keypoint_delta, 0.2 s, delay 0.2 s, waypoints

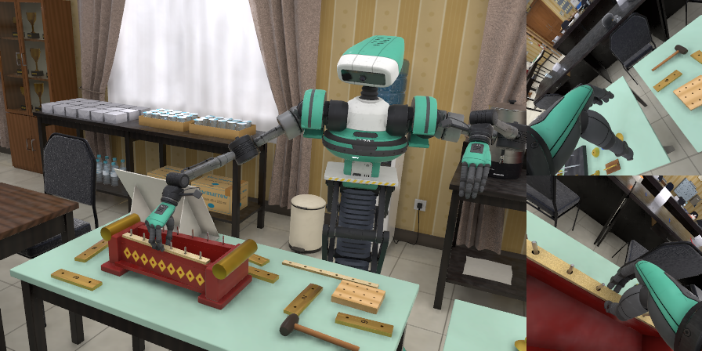R -304 721 1461, 4 100 0, -52 2 -86, 21, tips 14 28 125, 24 63 126, 6 64 126, -10 43 56, -22 42 50. L 621 453 1369, 0 100 1, 43 -1 90, 96, tips 15 12 123, 21 -106 124, 4 -106 125, -13 -107 122, -28 -104 102. Base. Camera 867, 1 30 95, 100 -4 0

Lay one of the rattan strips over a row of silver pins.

R502495500499500503494499495t500500500i499501500m500501500r500499500l501500500 L501500500498499501498499500 B500500500
